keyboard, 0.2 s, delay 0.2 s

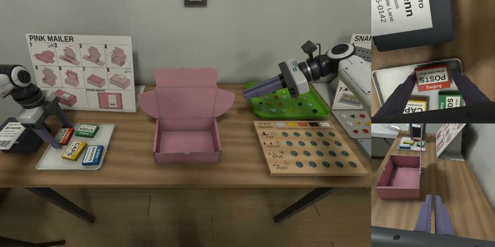R 216 393 479, -81 58 11, 14 1 99, 8. L -467 530 405, 0 100 -1, 1 1 100, 84. Base. Head 0 49. Camera 1349, 0 75 66, 100 0 0

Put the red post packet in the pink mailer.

L> x26
